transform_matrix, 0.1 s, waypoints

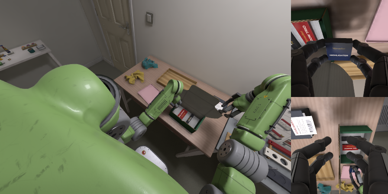R 592 -135 238, 1 14 -99, -100 5 -1, 29, tips 18 -23 147, 18 22 146, -18 22 146, -18 -22 146. L 520 147 112, 30 -3 -95, 16 99 2, 48, tips 18 31 146, 18 -33 146, -18 -32 147, -18 31 147. Base. Camera 87 47 760, 42 37 -83, 66 -75 0
right matrix: -0.050 -0.999 0.014 0.592 -0.989 0.051 0.141 -0.135 -0.142 -0.007 -0.990 0.238; gripper: 0.029; thumb: 0.018 -0.023 0.147; index: 0.018 0.022 0.146; middle: -0.018 0.022 0.146; ring: -0.018 -0.022 0.146
left matrix: -0.940 0.159 0.302 0.520 0.159 0.987 -0.027 0.147 -0.302 0.023 -0.953 0.112; gripper: 0.048; thumb: 0.018 0.031 0.146; index: 0.018 -0.033 0.146; middle: -0.018 -0.032 0.147; ring: -0.018 0.031 0.147
base: 0.000 0.000 0.000

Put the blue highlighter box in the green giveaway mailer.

right matrix: -0.046 -0.999 0.014 0.592 -0.989 0.048 0.143 -0.135 -0.144 -0.007 -0.990 0.237; index: 0.018 0.023 0.147; middle: -0.018 0.023 0.147; ring: -0.018 -0.023 0.147
left matrix: -0.968 0.071 0.241 0.530 0.068 0.997 -0.021 0.057 -0.242 -0.004 -0.970 0.108; gripper: 0.034; thumb: 0.018 0.026 0.145; index: 0.018 -0.027 0.146; middle: -0.018 -0.025 0.145; ring: -0.018 0.024 0.145
